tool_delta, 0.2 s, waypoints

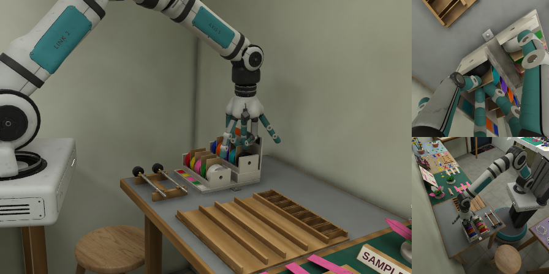R 123 338 1101, 4 99 10, -52 -6 85, 9, tips 0 -11 146, 91 -29 144, 8 10 147, -8 10 147, -99 -33 141. Base. Camera 448, 1 28 96, 100 -4 0

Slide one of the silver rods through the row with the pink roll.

R499500493500500500504t500497500i516495490m501502500r499502500l492498494 B500500500
